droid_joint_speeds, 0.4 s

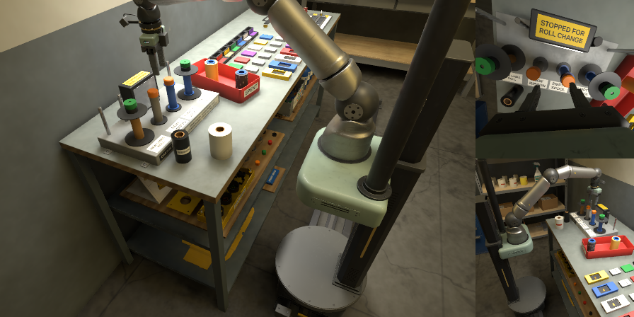R joints 0 43 7 58 -5 80 -11, 685 41 1090, 0 0 -100, 30 -95 0, 58. Torso joints 535. Base. Camera 24 815 1546, 32 -67 -67, -91 -42 -1

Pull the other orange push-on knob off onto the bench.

[-0.19, 0.09, 0.01, 0.09, -0.02, -0.18, 0.21, 0.47, 0.000, 0.000, 0.000, 0.000]
